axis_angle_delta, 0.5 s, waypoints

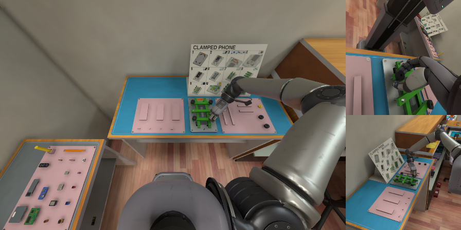R 432 -230 54, 1 0 -100, -64 77 -1, 29, tips 13 18 104, 20 60 105, 5 60 105, -8 33 55. Base. Head 0 59. Camera 119 -2 602, 51 0 -86, 0 -100 0

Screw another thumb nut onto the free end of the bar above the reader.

position: -0.1 0.1 0.1; rotation: 0.00 0.01 1.00 37.8; gripper: 0.6; thumb: 0.0 0.9 -0.1; index: -0.1 -0.7 -0.1; middle: 0.0 -0.6 -0.1; ring: 0.0 0.0 0.0
base: 0.0 0.0 0.0
